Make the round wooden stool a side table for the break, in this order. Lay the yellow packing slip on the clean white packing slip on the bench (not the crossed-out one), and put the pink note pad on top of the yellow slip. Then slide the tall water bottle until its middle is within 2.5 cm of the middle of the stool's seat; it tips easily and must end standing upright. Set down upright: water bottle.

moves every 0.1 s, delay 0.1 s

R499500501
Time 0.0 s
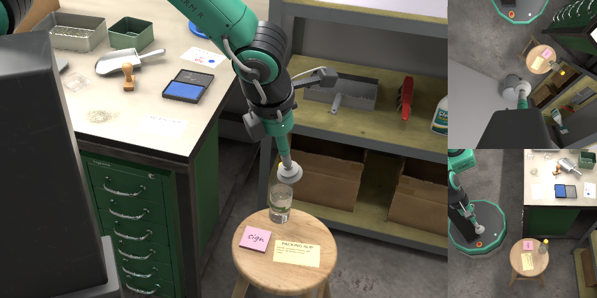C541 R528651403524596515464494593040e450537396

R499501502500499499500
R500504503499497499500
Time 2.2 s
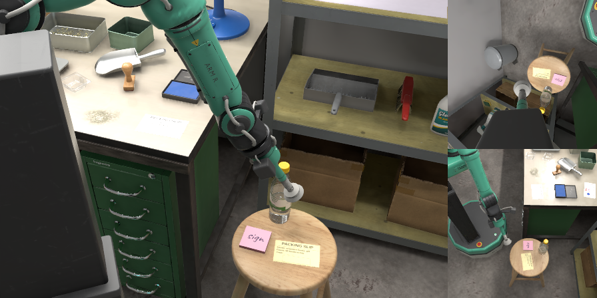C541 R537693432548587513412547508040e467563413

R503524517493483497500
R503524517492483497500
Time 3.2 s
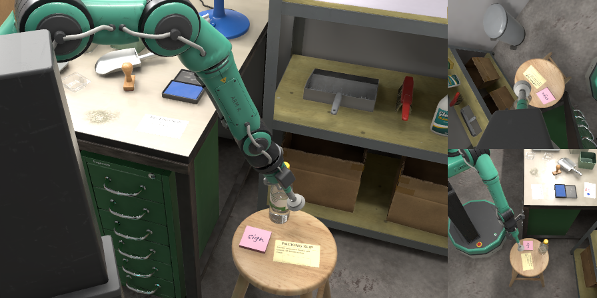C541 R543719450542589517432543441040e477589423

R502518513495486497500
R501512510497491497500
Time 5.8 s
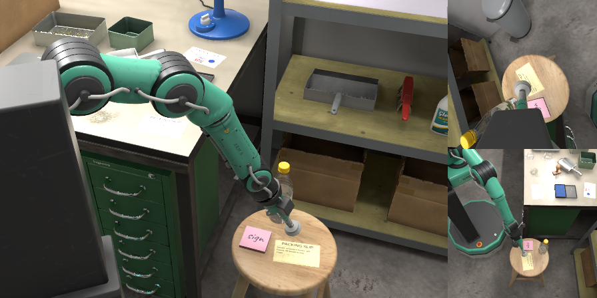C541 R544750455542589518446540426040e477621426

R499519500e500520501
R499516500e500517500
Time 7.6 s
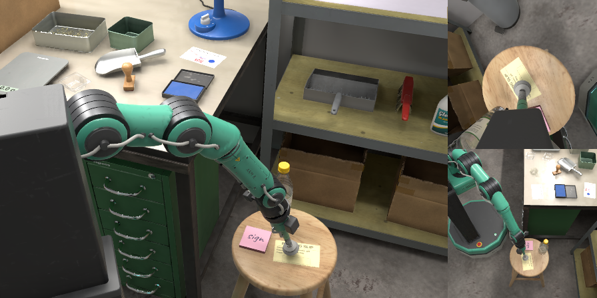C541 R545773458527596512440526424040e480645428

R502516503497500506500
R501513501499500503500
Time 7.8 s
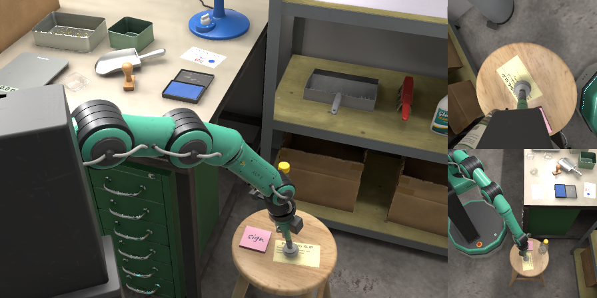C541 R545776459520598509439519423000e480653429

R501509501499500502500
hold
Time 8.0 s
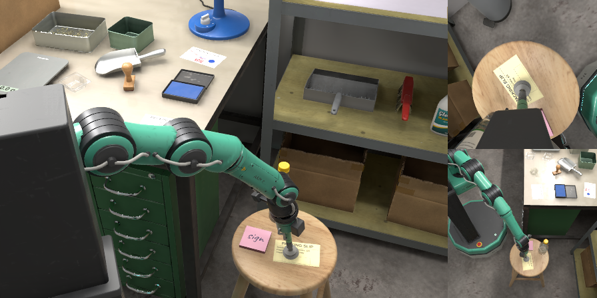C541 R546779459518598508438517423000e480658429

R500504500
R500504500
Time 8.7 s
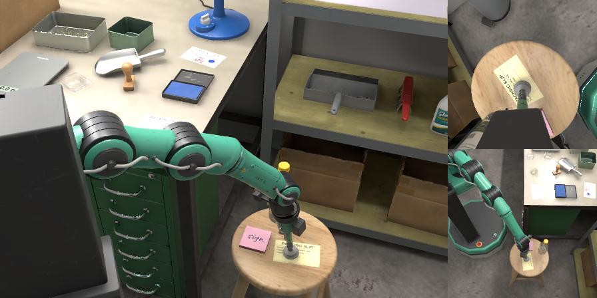C541 R546779459517598508438516423000e480660429

R496463501501500498500
R493452504502500497500
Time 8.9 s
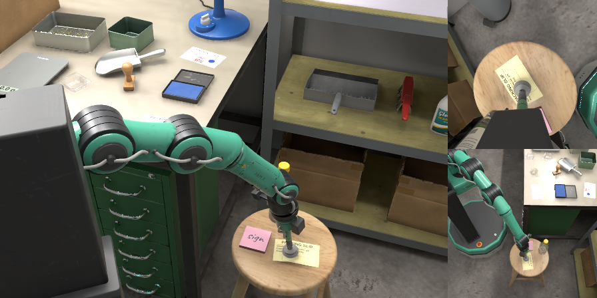C541 R545775459518598508438517423000e480654429

R489446506502501496500
R484448505503501495500
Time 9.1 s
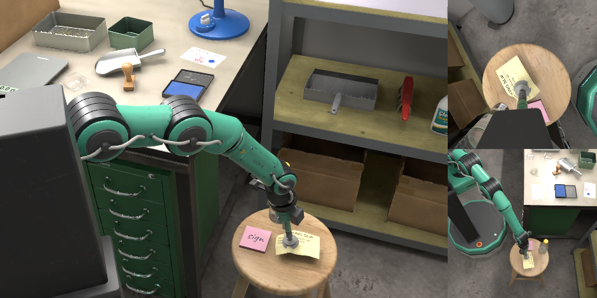C541 R544765460520597510439520423000e480642430

R484447507505500492500
R484447507507500489500
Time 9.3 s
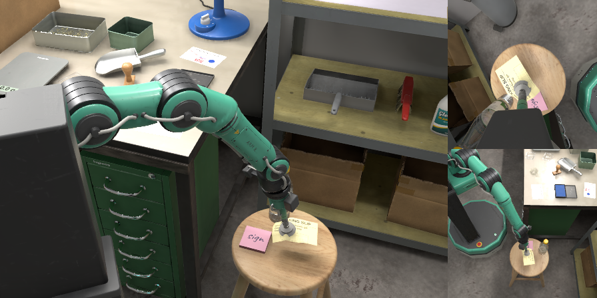C541 R541754461524596511439524424000e477629430

R485447507508501488500
R486451507508501489500e470458490
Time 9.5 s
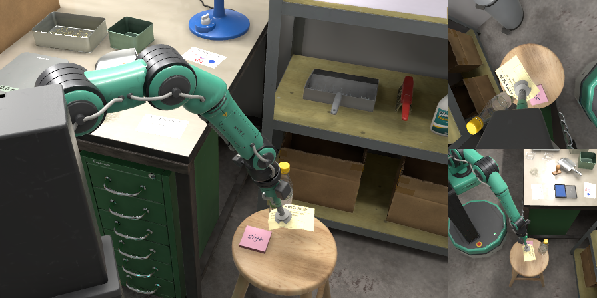C541 R537742462532593516442533426000e472616429

R487454507507500492500
R485454507505500495500
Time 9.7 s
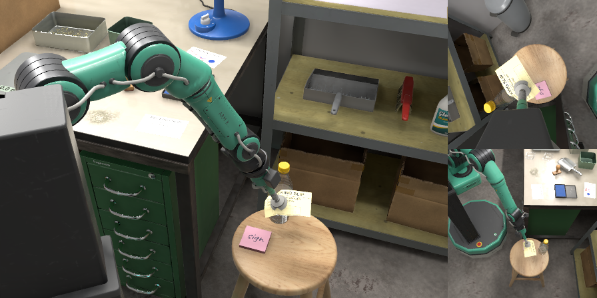C541 R534731463540589521444542428000e466607427

R485449509503501498500
R482450510502501501500
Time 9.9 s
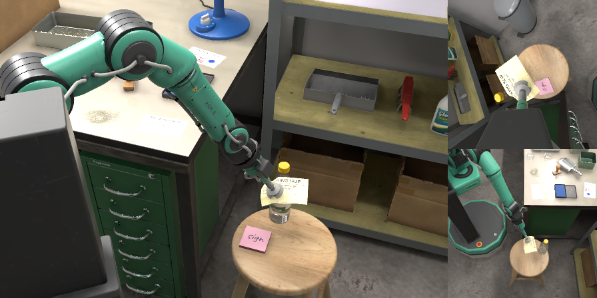C541 R531722465544586525446547430000e460599425

R479451511501500502500
R474453513501500503500
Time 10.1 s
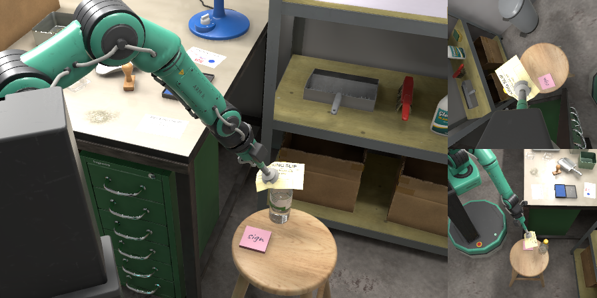C541 R527711466544586526446548431000e454592423

R471456514502500503500
R467460516503500504500
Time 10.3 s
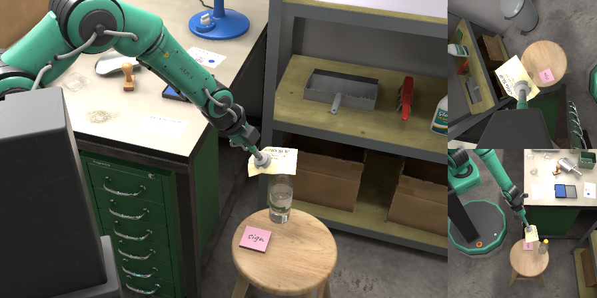C541 R521700469542587527445548432000e447585421

R462465517503500505500
R458472519503500505500
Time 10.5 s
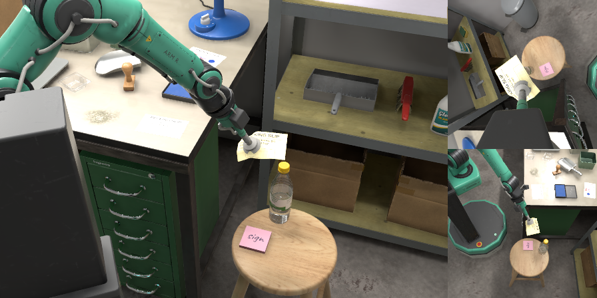C541 R514692472540587529444548433000e439580418

R454480521503499505500
R452489522503499506500
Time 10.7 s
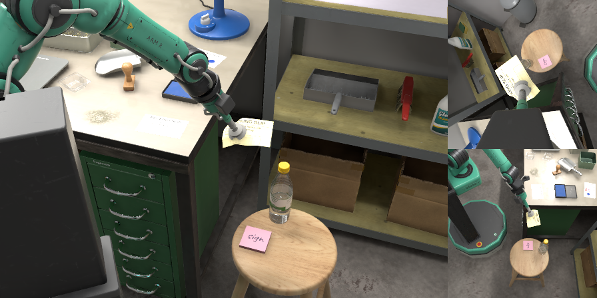C541 R505685476537588531442548434000e433576415

R451497523503499506500
R450504523503500506500
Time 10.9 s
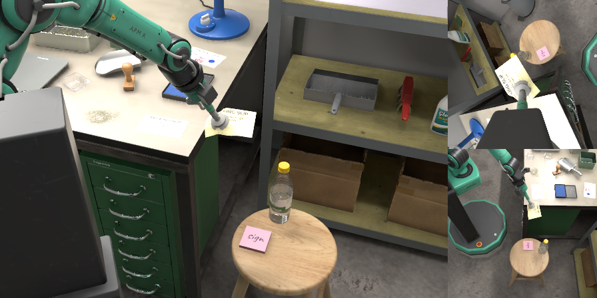C541 R495682481534588533441547435000e428574414

R450508522503500507500
R450509522503499507500
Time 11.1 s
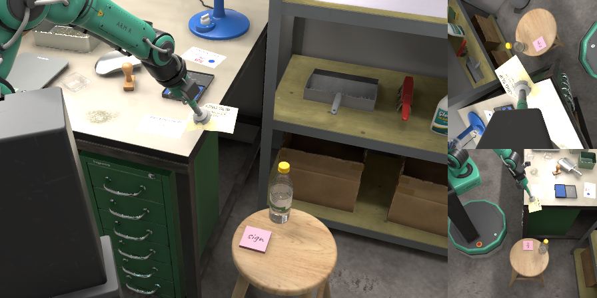C541 R484683485530589535439546436000e425574414

R450509522503499507500
R454508521503499506500
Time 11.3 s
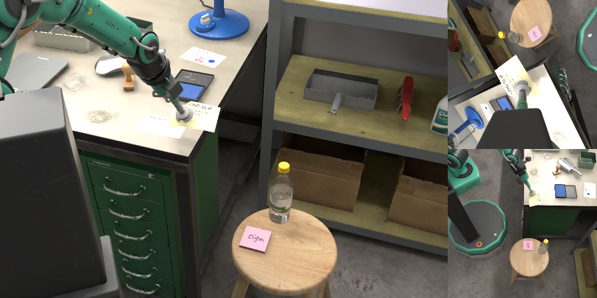C541 R473685490526589536437544436000e423574414

R460508518503499505500
R470506514503499504500
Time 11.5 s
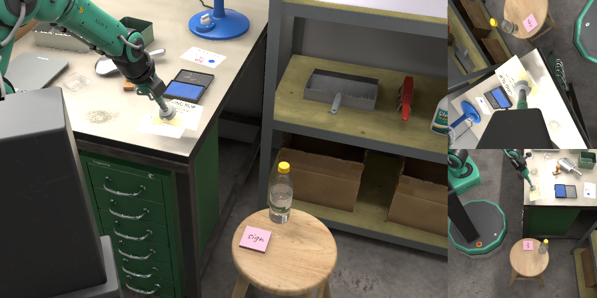C541 R463686495522590538435543437000e421574416

R480504509503500503500
R490502505
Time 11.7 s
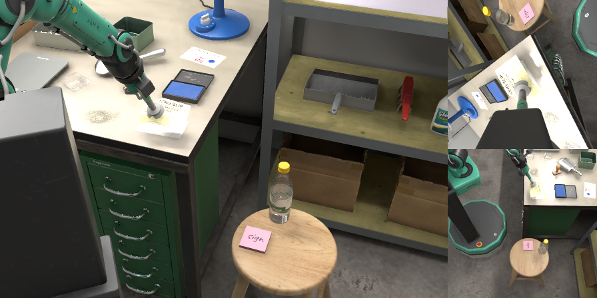C541 R456688498519589540434542438000e420574417

hold
hold
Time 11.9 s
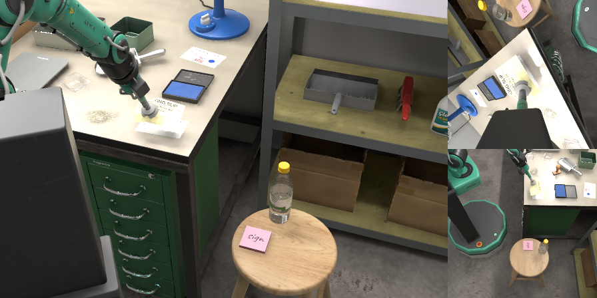C541 R453688499518589542434542438000e419574417

hold
hold
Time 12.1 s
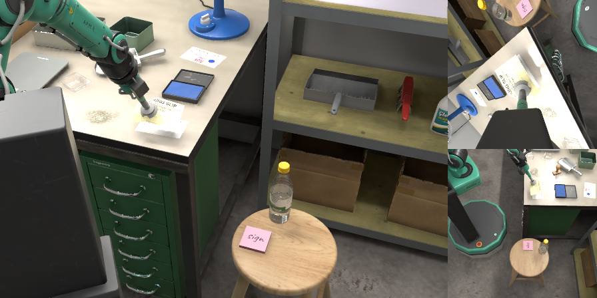C541 R453688499518589542434542438000e419574417

hold
R502501501
R503502502
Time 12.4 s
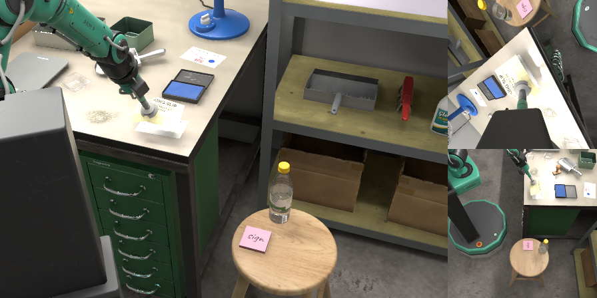C541 R453688499518589542434542438000e419574417

hold
hold
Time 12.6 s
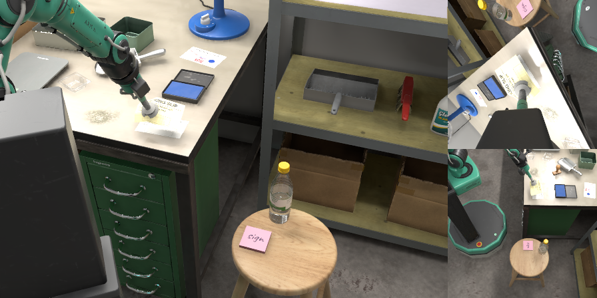C541 R454688499518589542434542438000e419574417

hold
R501503501498500501500
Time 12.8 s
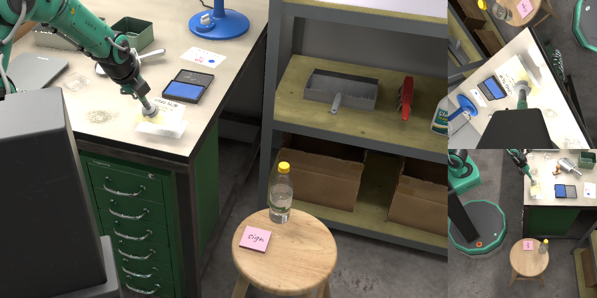C541 R454688499518589542434542438000e420574417

R501506503496500502500
R502512506493500503500
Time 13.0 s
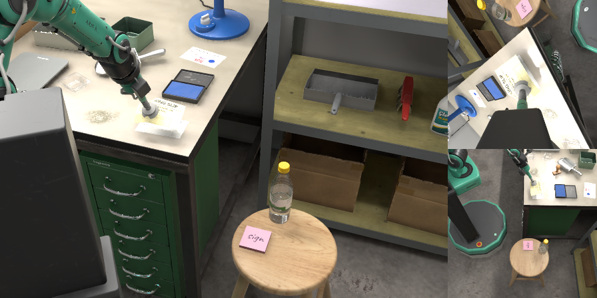C541 R454689499517590540433540437000e420575418

R502517508491500504500
R502522509489500504500
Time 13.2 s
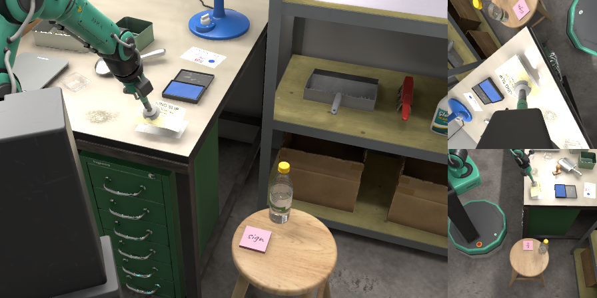C541 R454692501514593535432535435000e421576422

R502523509488501504500
R502522508490501504500
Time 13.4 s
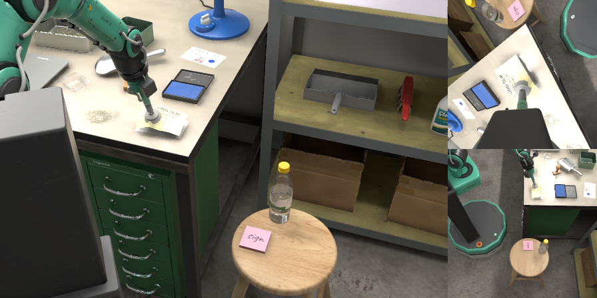C541 R455697503511596526431526433000e424579428

R502519506494500503500
R502515504497500501500
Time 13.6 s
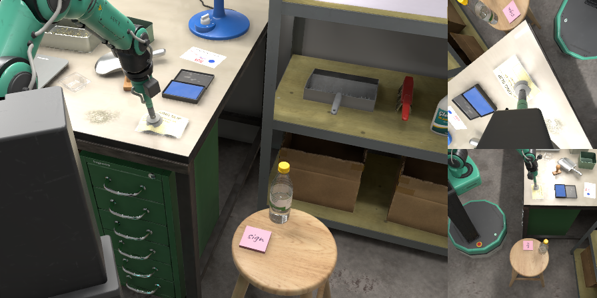C541 R455701504508598519430519431000e426582435

R501511502
R501506501499500500500
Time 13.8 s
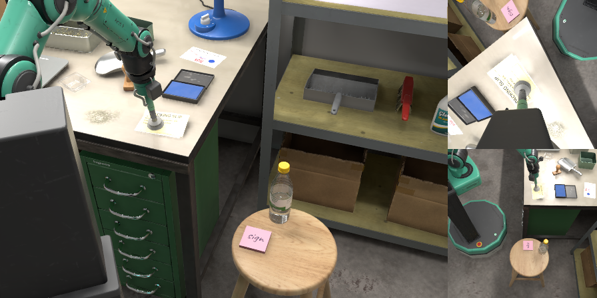C541 R455704505508598518430518431000e428585438

R500505500500500501530
hold
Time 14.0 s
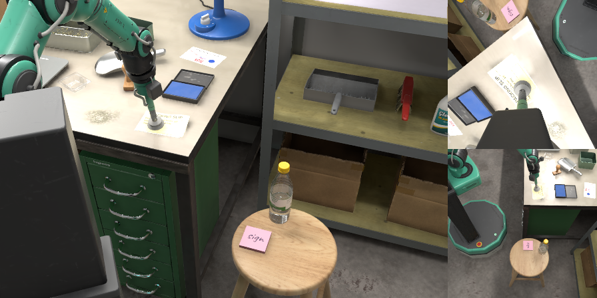C541 R455704505508598517430518431000e428585439

R500505499500500500500
hold
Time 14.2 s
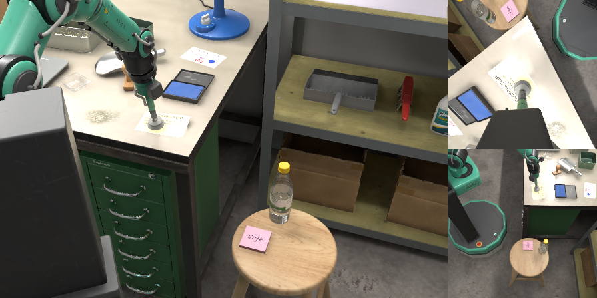C541 R455704505507598517430517431040e428585439

hold
hold
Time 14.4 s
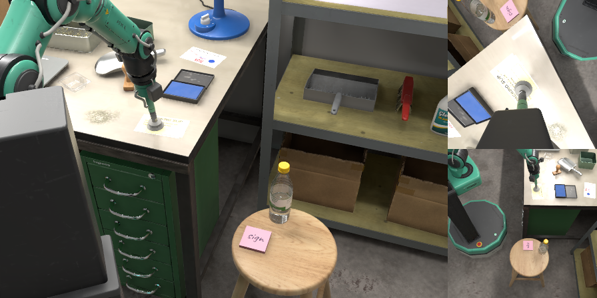C541 R455705505507598517430517431040e428586439

hold
hold
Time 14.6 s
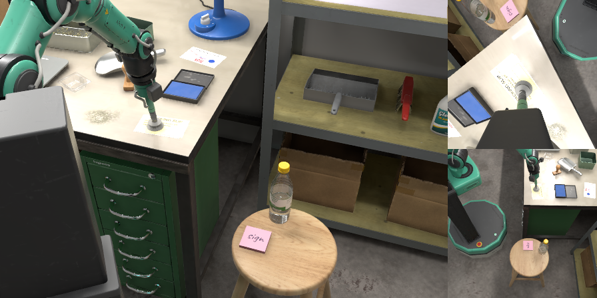C541 R455705505507598517430517431040e428586439

R500499499
R499499499
hold
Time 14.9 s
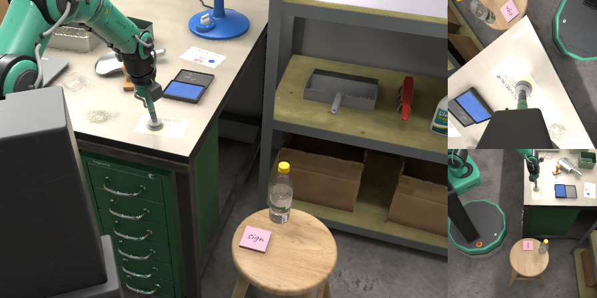C541 R455705505507598517430517431040e428585439

hold
hold
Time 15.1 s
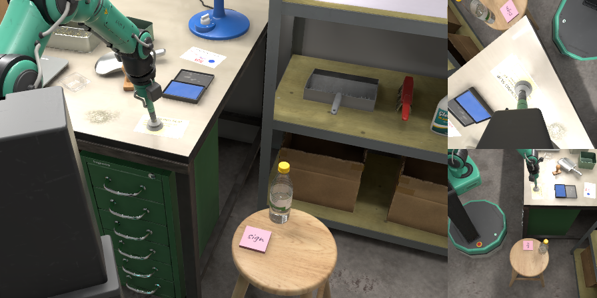C541 R455705505507598517430517431040e428585439

R500495499
R500488497502500499500
R499480495506500498500
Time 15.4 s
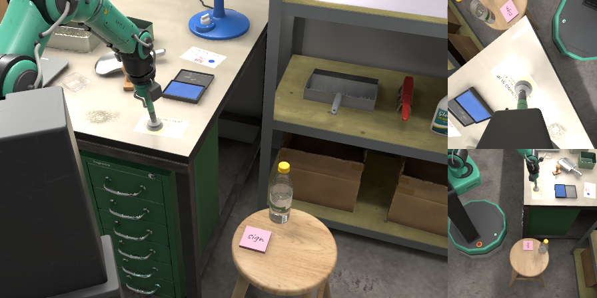C541 R455704505507598517430517431040e428585438

R497476493509500497500
R497475492510500496500
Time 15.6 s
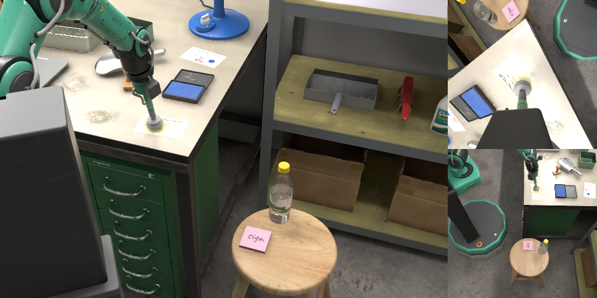C541 R455700504509597521430521432040e426582434

R497477492511500495500
R498483494509500496500
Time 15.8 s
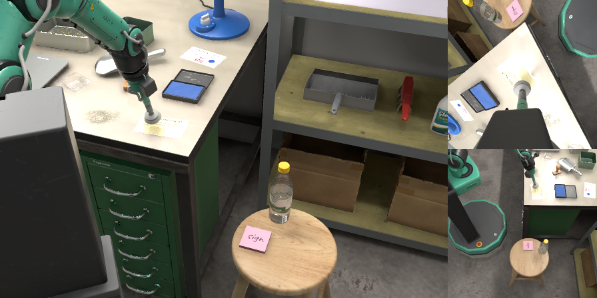C541 R454695502512595529431529434040e423578428

R499489497505500498500
R500496499502500500500
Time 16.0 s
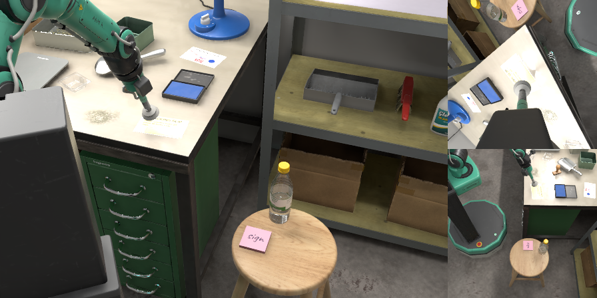C541 R453691501515592536432536436040e421576422

hold
R501500500500500500500
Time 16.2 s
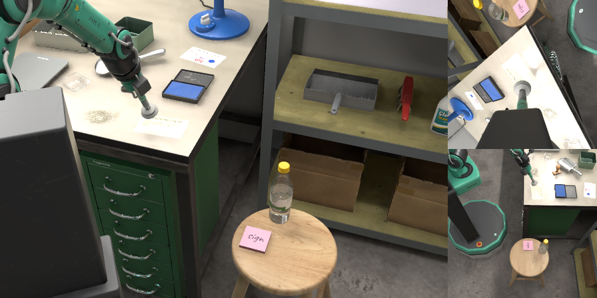C541 R453690500515591537432537437040e420575420

hold
hold
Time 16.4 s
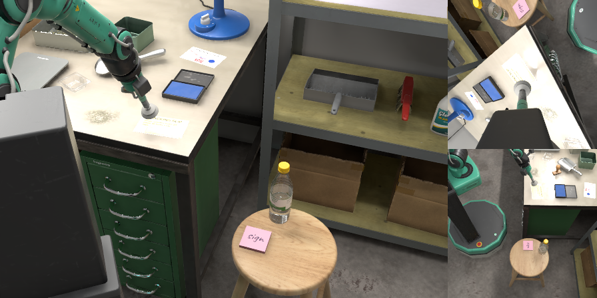C541 R453690500515591537432537437040e421575420

R504499497500499499500
R509497492499497497500
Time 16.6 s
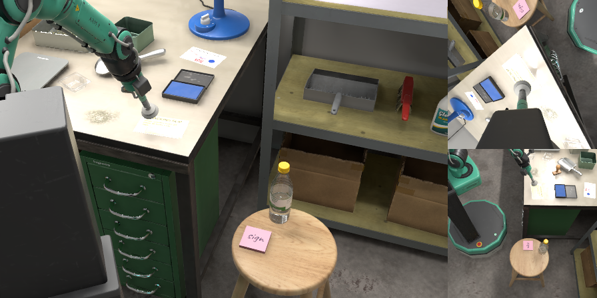C541 R453690500515591537432537437040e421575420

R518495484499494495500
R526494477498492493500
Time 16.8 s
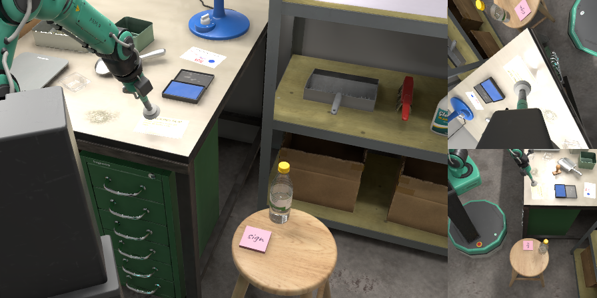C541 R455689499517591537434538435040e421575419

R534493471497490491500
R538494468495488489500e502493486
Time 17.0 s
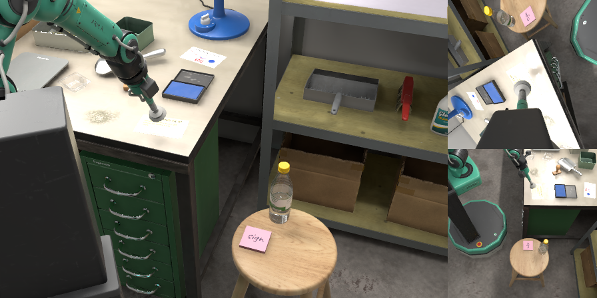C541 R460688494519591537440541431040e421574416

R540496467494487488500
R540499467493486488500
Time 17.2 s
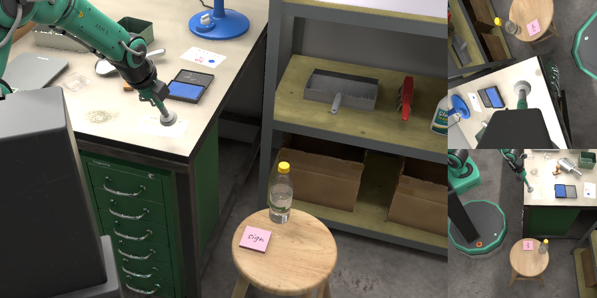C541 R468687487523590536450543425040e421573413

R539503469493486489500
R538506471492487489500
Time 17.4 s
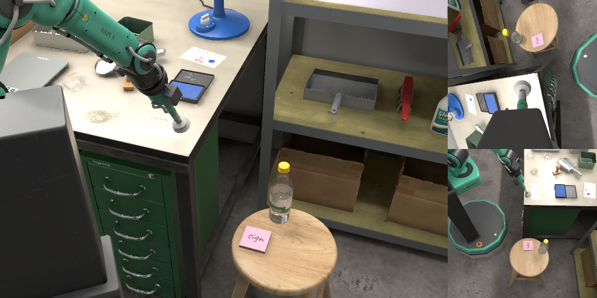C541 R476686480527590535461543418040e422572411

R537510473491487490500
R536514476491486490500
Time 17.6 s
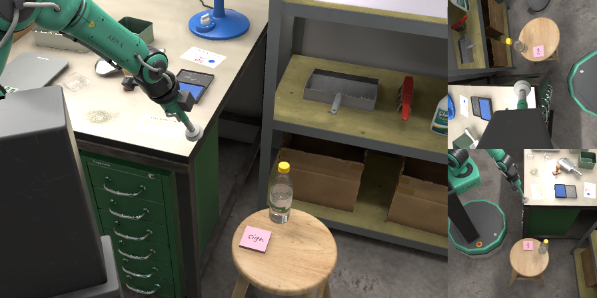C541 R484688474530590533473541413040e424572410

R534521478491486491500
R532527481491486491500
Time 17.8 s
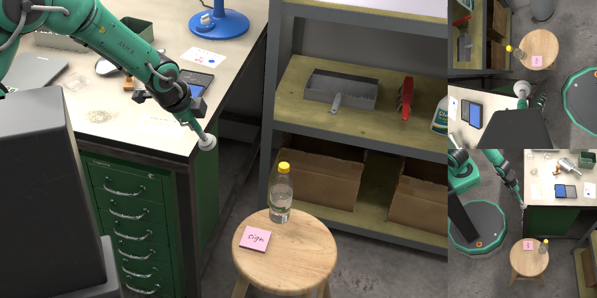C541 R492690468533590530485536408040e427573411

R530535485492485492500
R527539490493486492500
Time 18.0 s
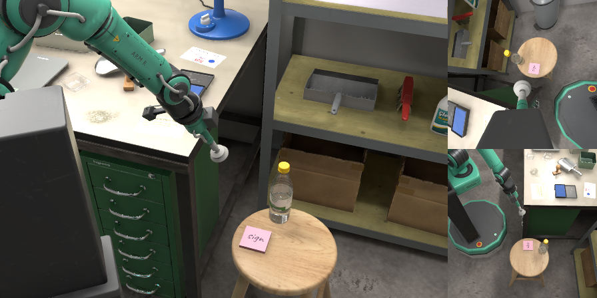C541 R499696464536589527497530405040e433576414

R520537493494489494500
R514532497496492495500
